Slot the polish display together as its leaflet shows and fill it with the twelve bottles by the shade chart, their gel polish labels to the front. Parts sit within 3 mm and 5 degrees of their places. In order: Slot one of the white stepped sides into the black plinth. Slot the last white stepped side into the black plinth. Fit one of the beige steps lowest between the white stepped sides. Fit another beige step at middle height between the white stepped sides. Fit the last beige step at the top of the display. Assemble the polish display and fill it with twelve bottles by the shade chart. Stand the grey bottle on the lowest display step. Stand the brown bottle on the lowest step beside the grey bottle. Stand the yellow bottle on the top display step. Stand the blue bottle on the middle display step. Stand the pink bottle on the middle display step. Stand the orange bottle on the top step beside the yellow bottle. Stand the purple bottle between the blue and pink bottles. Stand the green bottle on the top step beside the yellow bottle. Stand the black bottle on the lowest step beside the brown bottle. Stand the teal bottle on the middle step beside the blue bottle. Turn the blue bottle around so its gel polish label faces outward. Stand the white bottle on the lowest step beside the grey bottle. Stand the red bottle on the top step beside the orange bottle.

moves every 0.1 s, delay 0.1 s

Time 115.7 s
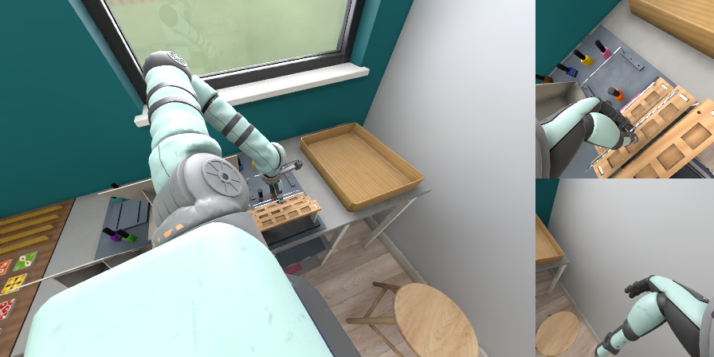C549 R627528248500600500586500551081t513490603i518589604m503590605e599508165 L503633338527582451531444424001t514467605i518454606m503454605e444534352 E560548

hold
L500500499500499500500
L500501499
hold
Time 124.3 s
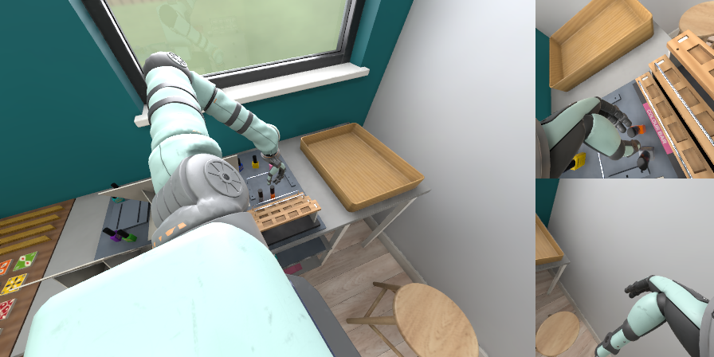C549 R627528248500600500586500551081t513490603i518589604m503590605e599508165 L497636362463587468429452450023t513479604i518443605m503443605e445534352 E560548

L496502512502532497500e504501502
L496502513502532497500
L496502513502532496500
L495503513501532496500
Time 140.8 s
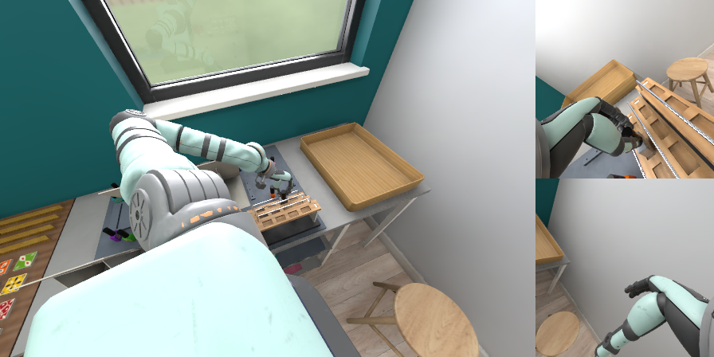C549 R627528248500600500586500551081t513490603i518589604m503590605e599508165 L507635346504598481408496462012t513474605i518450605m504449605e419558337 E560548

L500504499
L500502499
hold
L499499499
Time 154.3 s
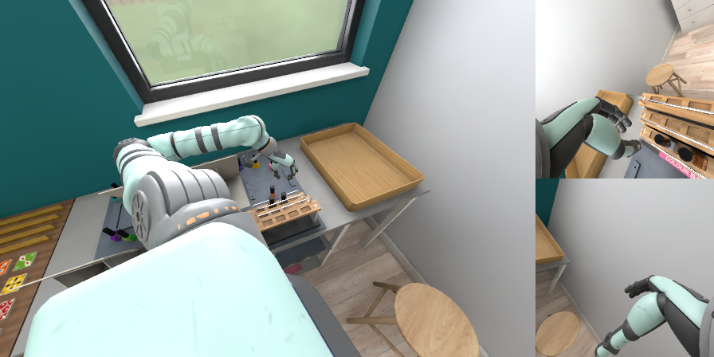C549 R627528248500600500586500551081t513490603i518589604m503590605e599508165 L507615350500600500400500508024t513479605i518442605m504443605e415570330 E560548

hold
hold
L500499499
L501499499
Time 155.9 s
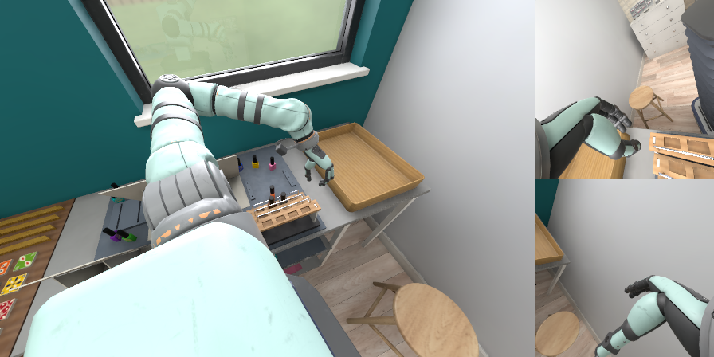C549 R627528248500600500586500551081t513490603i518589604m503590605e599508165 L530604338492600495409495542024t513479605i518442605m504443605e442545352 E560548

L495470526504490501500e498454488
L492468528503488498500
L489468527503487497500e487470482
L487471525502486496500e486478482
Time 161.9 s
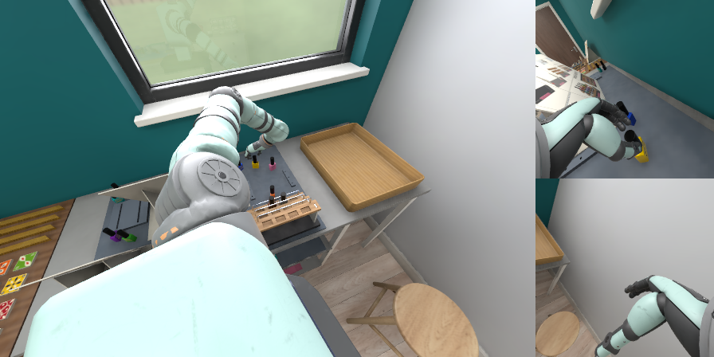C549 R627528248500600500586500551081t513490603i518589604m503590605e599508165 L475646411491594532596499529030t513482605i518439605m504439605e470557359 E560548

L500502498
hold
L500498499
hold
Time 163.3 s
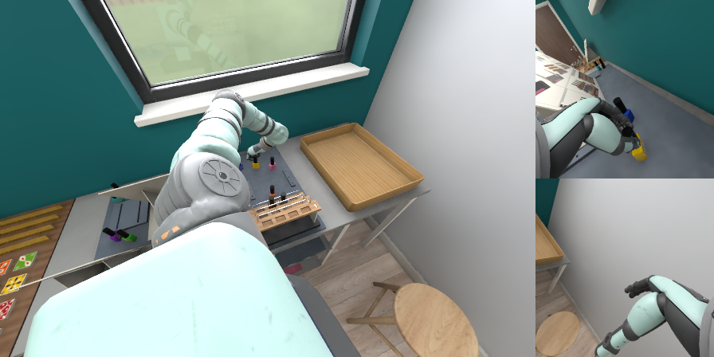C549 R627528248500600500586500551081t513490603i518589604m503590605e599508165 L475648411491594532596499529013t514475605i518449606m503449606e470558359 E560548

Lt499486496i499505499m501508495
hold
hold
L500487497e499489501
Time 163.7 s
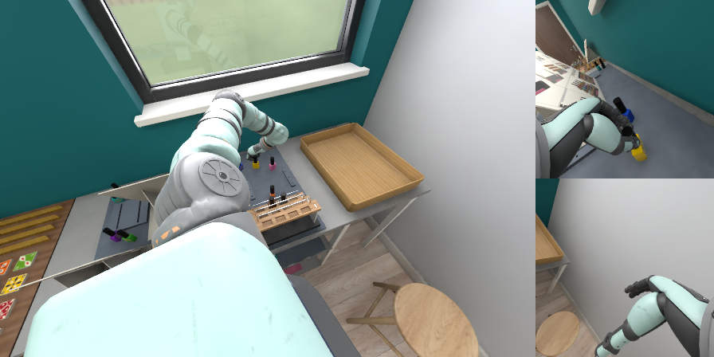C549 R627528248500600500586500551081t513490603i518589604m503590605e599508165 L475648411491594532596499529012t514474605i517450606m504449605e470558359 E560548

L501476492500499500500
L505474478500497500500
L510476463500496500500
L512479455500495500500
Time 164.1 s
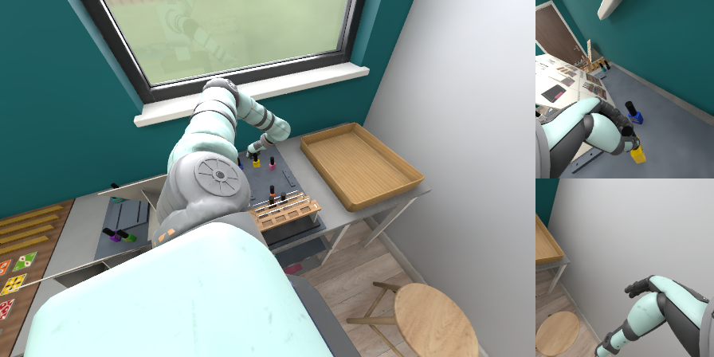C549 R627528248500600500586500551081t513490603i518589604m503590605e599508164 L478638402490594533595499532012t514474605i517450606m504449605e465547359 E560548

L513481452500494500500
L514481452500494500500
L514480453499494500500
L514478454499493500500
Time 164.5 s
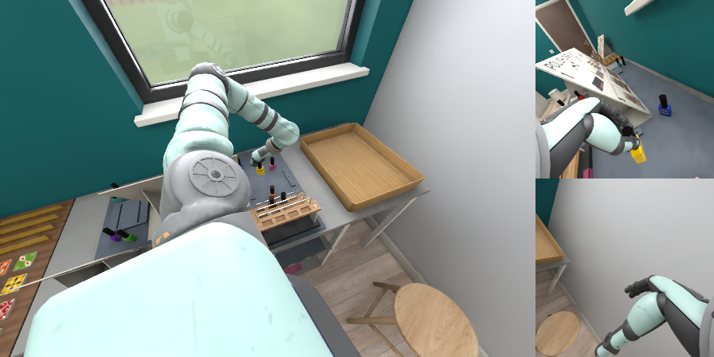C549 R627528248500600500586500551081t513490603i518589604m503590605e599508165 L484630381488594533592498540012t514474605i517450606m504449605e462540358 E560548

L514477454499493501500
L513477454499493501500
L513477454500493500500e507488499
L514476454500494500500
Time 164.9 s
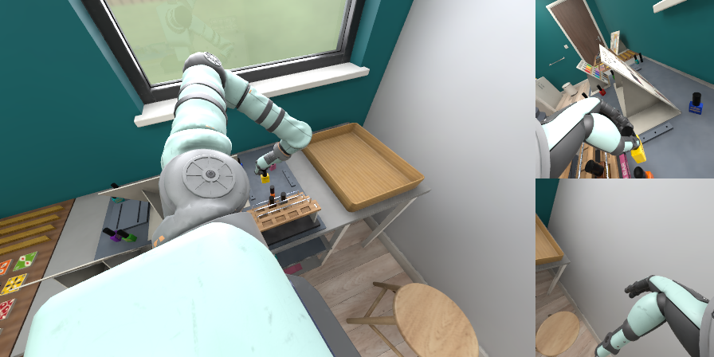C549 R627528248500600500586500551081t513490603i518589604m503590605e599508165 L489622364485594532588498548012t514474605i517450606m504449605e462537358 E560548

L514476454499494501500
L514476454499494501500
L514477454499495500500
L514479454499496500500
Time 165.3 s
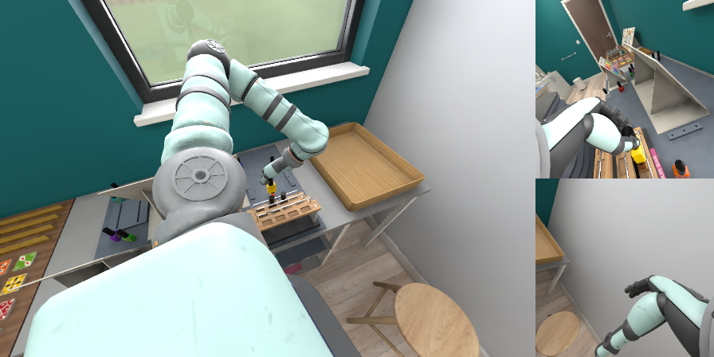C549 R627528248500600500586500551081t513490603i518589604m503590605e599507165 L496611344483594531584497555012t514474605i517450606m504449605e466532357 E560548

L514483454499497500500
L513497456
L511512463
L506521478
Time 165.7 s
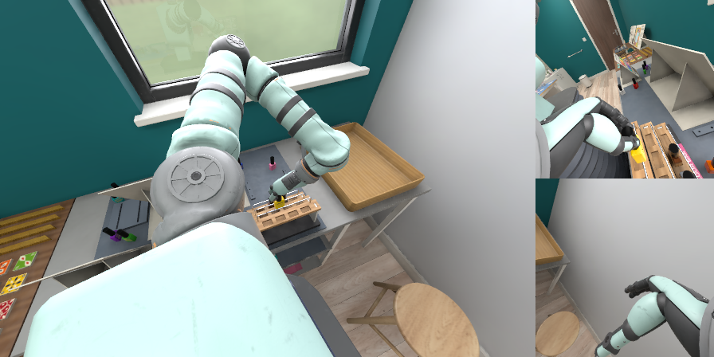C549 R627528248500600500586500551081t513490603i518589604m503590605e599507165 L502609324482593531582497557012t514474605i517450606m504449605e481532358 E560548

L501524492499499500500
L499516498
L499505499
L499500499
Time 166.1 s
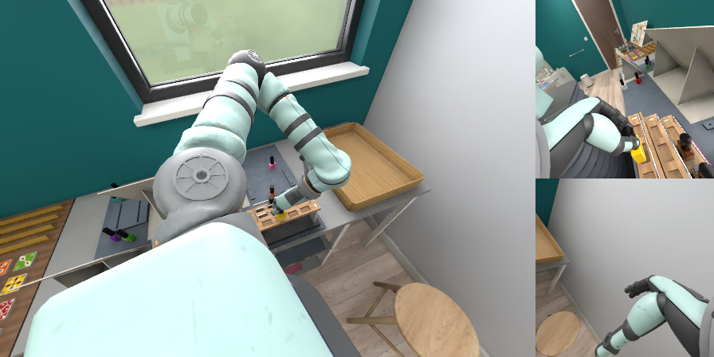C549 R627528248500600500586500551081t513490603i518589604m503590605e598507165 L503616322481594530582498558012t514474605i517450606m504449605e485537359 E560548

hold
hold
hold
hold
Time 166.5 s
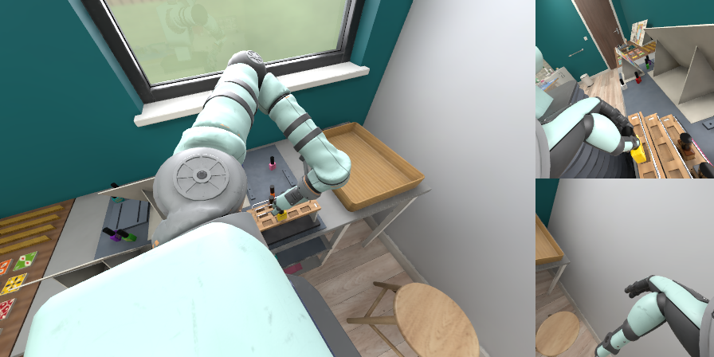C549 R627528248500600500586500551081t513490603i518589604m503590605e598507165 L503617322481594530582498558012t514474605i517450606m504449605e485538359 E560548

L499499500
hold
L498500500
hold
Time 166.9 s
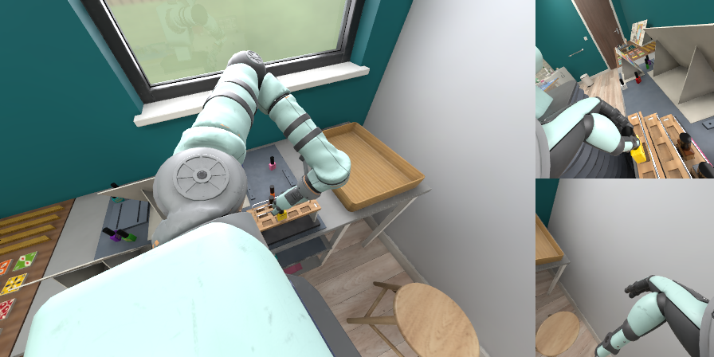C549 R627528248500600500586500551081t513490603i518589604m503590605e599507165 L503617322482594529582498558012t514474605i517450606m504449605e485538359 E560548

hold
hold
L500499500502499503500
L501499501503499506500
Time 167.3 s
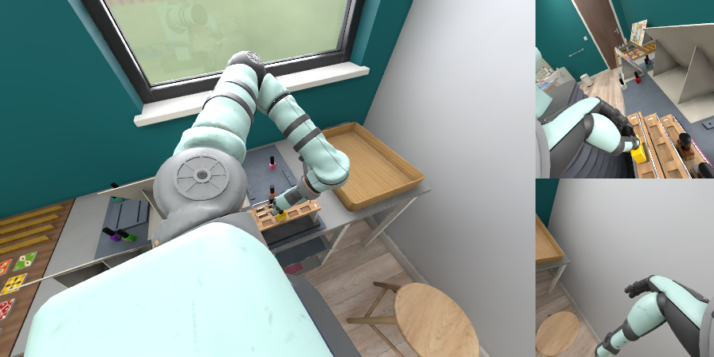C549 R627528248500600500586500551081t513490603i518589604m503590605e599507165 L503617322481594530581498558012t514474605i517450606m504449605e484538359 E560548

hold
hold
hold
hold
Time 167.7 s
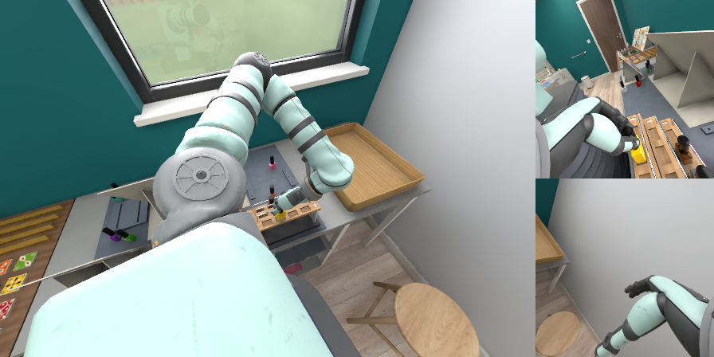C549 R627528248500600500586500551081t513490603i518589604m503590605e598507165 L503617323476592532581501558012t514474605i517450606m504449605e488538358 E560548

hold
L499500499
L499502499500501500500
L499504499
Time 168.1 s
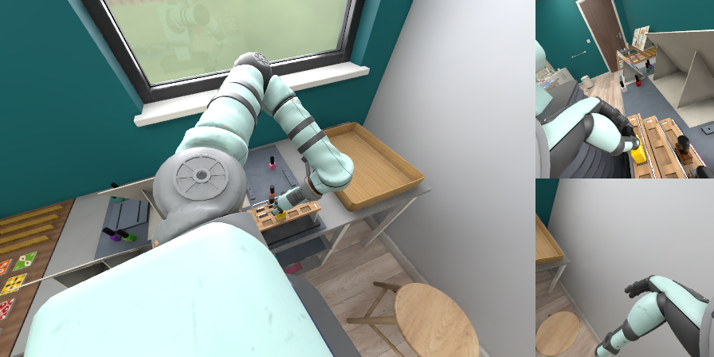C549 R627528248500600500586500551081t513490603i518589604m503590605e599507165 L503618323476592532582501558012t514474605i517450606m504449605e488539358 E560548

L499505499
L499504499
L499503499
hold
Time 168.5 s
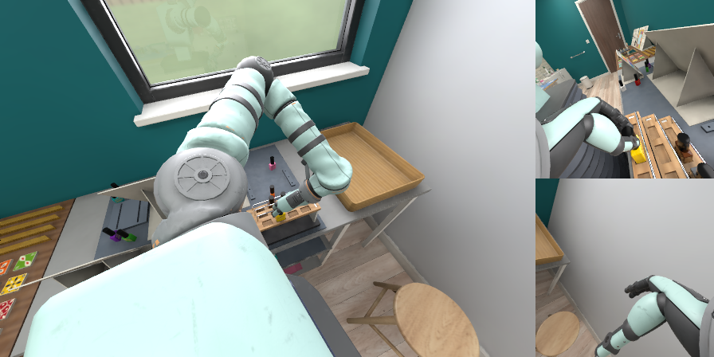C549 R627528248500600500586500551081t513490603i518589604m503590605e598507165 L503620322476592532582501558012t514474605i517450606m504449605e489540358 E560548

hold
L500499499
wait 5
L499498499
hold
hold
Lt498499499i501500499m500501500
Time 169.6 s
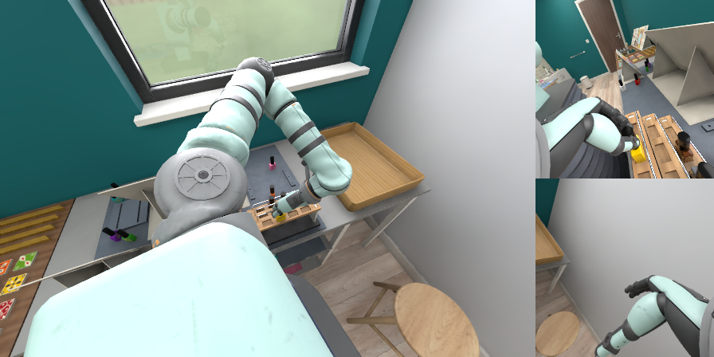C549 R627528248500600500586500551081t513490603i518589604m503590605e598507165 L503620322476592532582501558012t514474605i517450606m504449605e489541358 E560548

L499498499t499500500i501500500m500501500
Lt501500500i500499500m500499500
Lt501500500i499499500
Lt500501500i499498500m500498500
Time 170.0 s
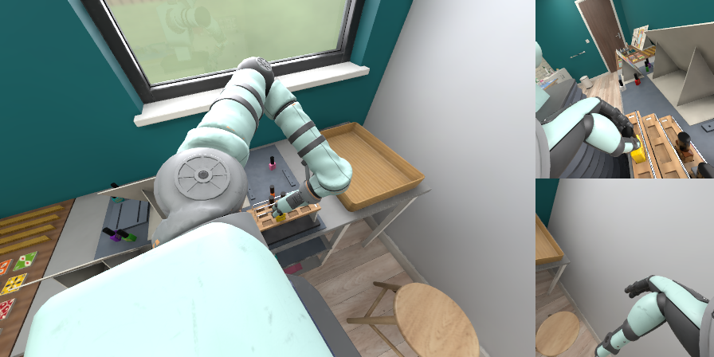C549 R627528248500600500586500551081t513490603i518589604m503590605e598507165 L503620322476592532582501558015t514476605i517449606m503448606e489541358 E560548

Lt500502500i499497500m500498500
Lt500505500i500493500m500495500
Lt499503499m500495499
Li501496499m500497499
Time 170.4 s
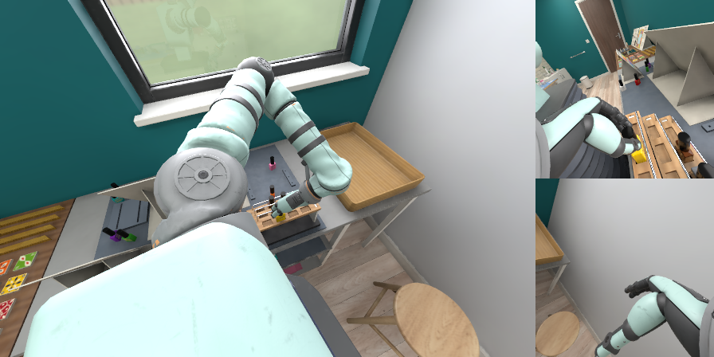C549 R627528248500600500586500551081t513490603i518589604m503590605e598507165 L503620322476592532582501558024t514480605i517443606m503444605e489541358 E560548

Lt499500499i501499499m500499500
L499493500t499502500i501497500m500497501
L498482502
L494480514i500498500m500497500
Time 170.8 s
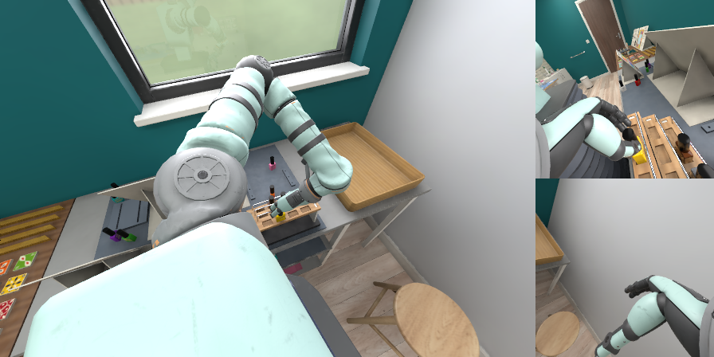C549 R627528248500600500586500551081t513490603i518589604m503590605e598507165 L502618323477592532582501558027t513480604i518440606m503441605e488540358 E560548

L487488533
L483497545
L481503549
L481507550
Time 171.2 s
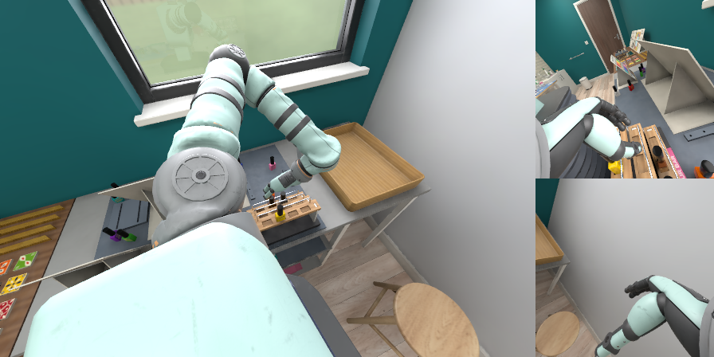C549 R627528248500600500586500551081t513490603i518589604m503590605e599507165 L497614338477592531581501558030t513481605i518439605m503439605e476534359 E560548

L482508550501500500500
L482508550501499500500
L480509549501497500500
L478510547501496499500e491503499
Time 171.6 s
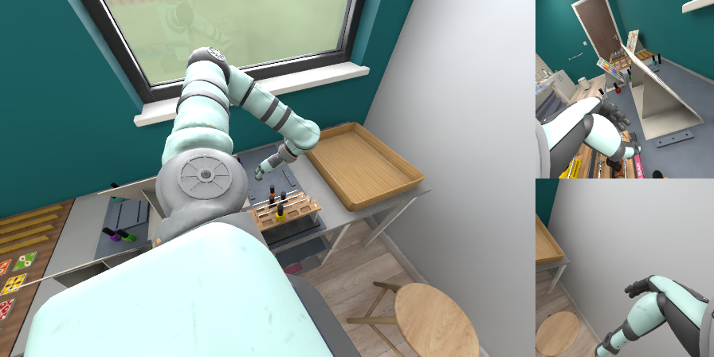C549 R627528248500600500586500551081t513490603i518589604m503590605e599507165 L489619360476592530580501560030t513482605i518439605m503439605e464535358 E560548

L476510546501496499500
L473511545500496499500
L471512544500496499500
L468513541500495499500
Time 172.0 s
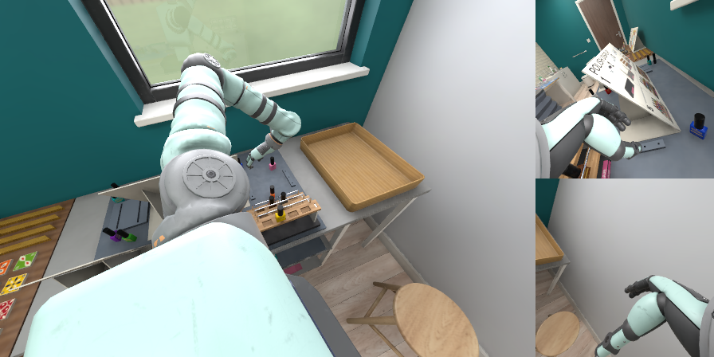C549 R627528248500600500586500551081t513490603i518589604m503590605e599508165 L477625383475593527575501566030t513482605i518439605m503439605e460538358 E560548

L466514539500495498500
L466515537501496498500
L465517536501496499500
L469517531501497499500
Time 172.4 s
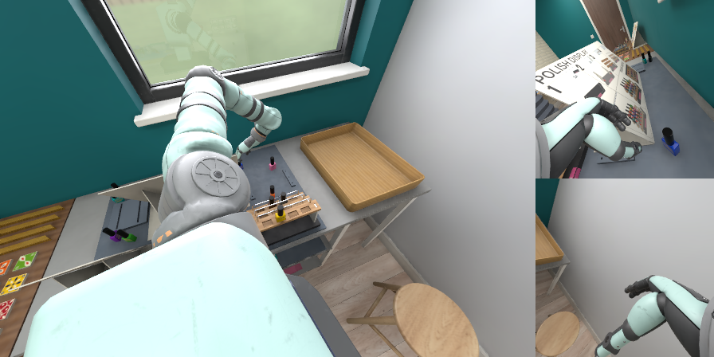C549 R627528248500600500586500551081t513490603i518589604m503590605e599508165 L464632397475594524570501571030t513482605i518439605m503439605e460543358 E560548

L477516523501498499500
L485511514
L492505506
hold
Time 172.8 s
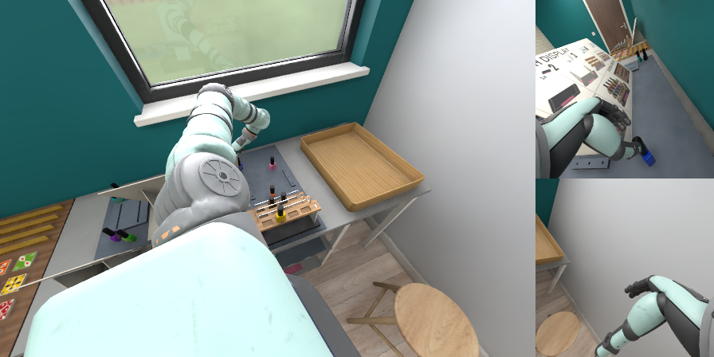C549 R627528248500600500586500551081t513490603i518589604m503590605e599508164 L455638406475594523568500573030t513482605i518439605m503439605e463553359 E560548

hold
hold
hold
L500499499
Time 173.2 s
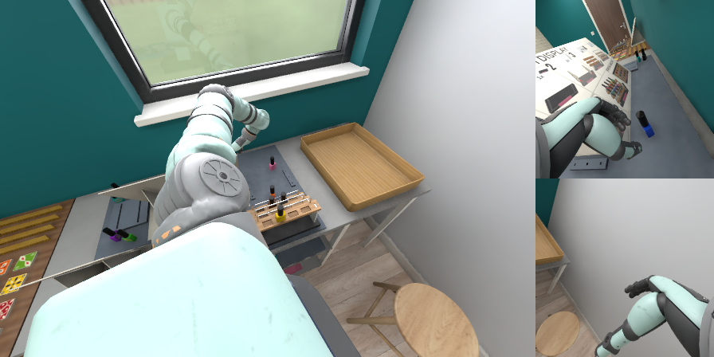C549 R627528248500600500586500551081t513490603i518589604m503590605e599508165 L455639407475594524568499573030t513482605i518439605m503439605e463553359 E560548

hold
L499498499
L493496498500502500500
L485495497500505500500e492490499
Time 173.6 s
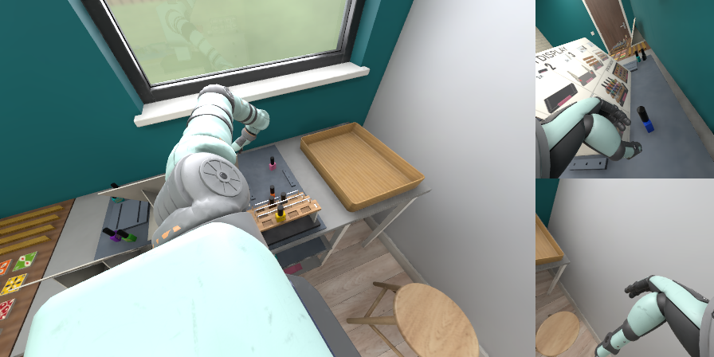C549 R627528248500600500586500551081t513490603i518589604m503590605e599508164 L454639407475594524569500573030t513482605i518439605m503439605e463553359 E560548

L477495496500510500500
L473496495500513500500
L477499496500511500500
L483502497500507500500
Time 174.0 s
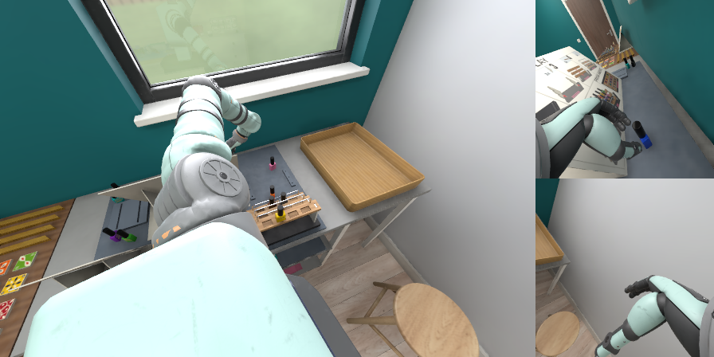C549 R627528248500600500586500551081t513490603i518589604m503590605e599508165 L444638406480594528580500560030t513482605i518439605m503439605e455547357 E560548

L490502498500504500500
L496500498
hold
hold
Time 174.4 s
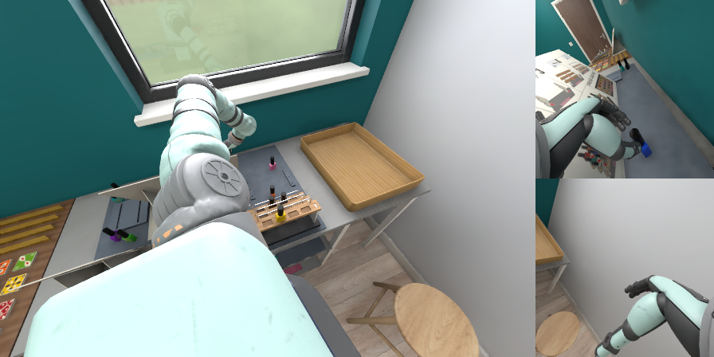C549 R627528248500600500586500551081t513490603i518589604m503590605e599508165 L441639405481594528582500557030t513482605i518439605m503439605e454547357 E560548

hold
hold
hold
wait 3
L497495498500502500500
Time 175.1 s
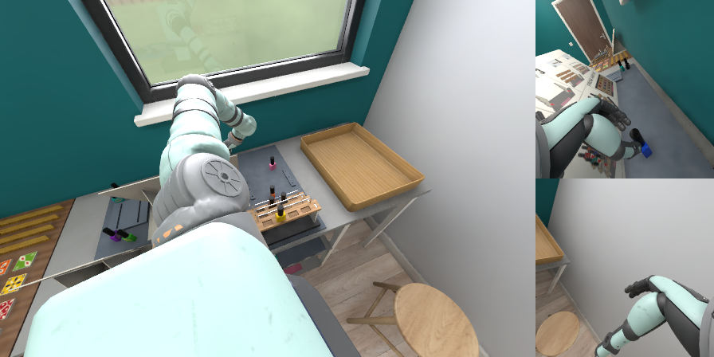C549 R627528248500600500586500551081t513490603i518589604m503590605e599508165 L441639405481594528582500557030t513482605i518439605m503439605e454546357 E560548

L493493497500503500500
L492497498500503500500
L494501498500504500500
L496501498
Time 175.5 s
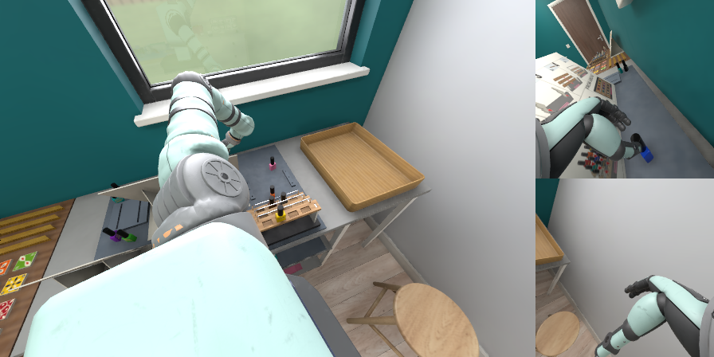C549 R627528248500600500586500551081t513490603i518589604m503590605e599508165 L439638405482594529584500554030t513482605i518439605m503439605e452545356 E560548

L497500499500501500500
L498499499
hold
hold
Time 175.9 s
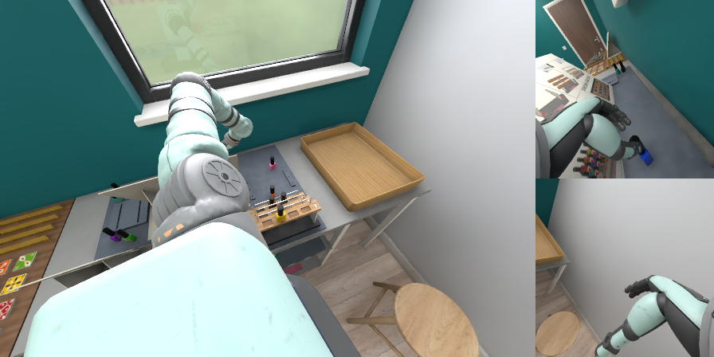C549 R627528248500600500586500551081t513490603i518589604m503590605e599508165 L438639405482594529585500552030t513482605i518439605m503439605e451545356 E560548

hold
L499508498501501500500
L499517498501502500500
L500517499
L500513499
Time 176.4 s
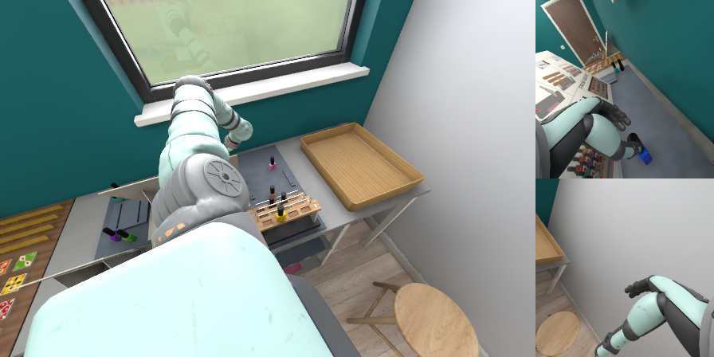C549 R627528248500600500586500551081t513490603i518589604m503590605e599508165 L437643405483594530586500551030t513482605i518439605m503439605e453548357 E560548

L499508499
L500503498
L500499498
hold
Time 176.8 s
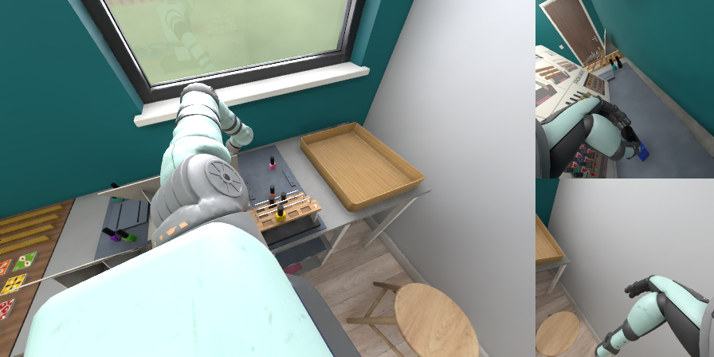C549 R627528248500600500586500551081t513490603i518589604m503590605e599508164 L437648404483594530586500551030t513482605i518439605m503439605e454551357 E560548

hold
hold
Lt501491500i500510500m500511500
hold
Li500509500
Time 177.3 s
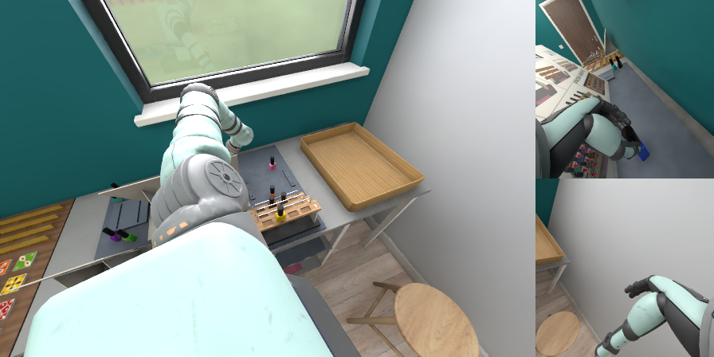C549 R627528248500600500586500551081t513490603i518589604m503590605e599508165 L437648405483594530586500550022t513478605i518444606m503444606e454551357 E560548

hold
Lt500495499i500504499m500504499
Lt500493498i500506498m501506498
Lt500490497i500507498m501507498
